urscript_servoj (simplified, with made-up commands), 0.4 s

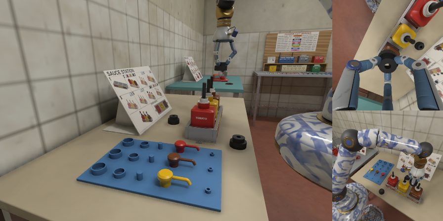R joints 22 32 -38 82 19 73 -65, 405 -368 287, -1 0 -100, 100 8 -1, 34, tips 0 -24 146, 21 13 146, -22 13 146. Torso joints 568. Base. Camera 346 524 314, 34 -90 -29, -94 -35 -2
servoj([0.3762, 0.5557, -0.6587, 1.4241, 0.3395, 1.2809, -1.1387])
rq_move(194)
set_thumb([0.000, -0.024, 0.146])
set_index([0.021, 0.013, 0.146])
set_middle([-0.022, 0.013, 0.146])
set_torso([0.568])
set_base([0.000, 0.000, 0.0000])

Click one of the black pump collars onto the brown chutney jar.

servoj([0.5606, 0.8457, -0.5947, 0.8918, 0.4243, 1.5001, -1.0912])
rq_move(220)
set_thumb([0.000, 0.002, 0.132])
set_index([-0.011, -0.008, 0.123])
set_middle([0.010, -0.004, 0.125])
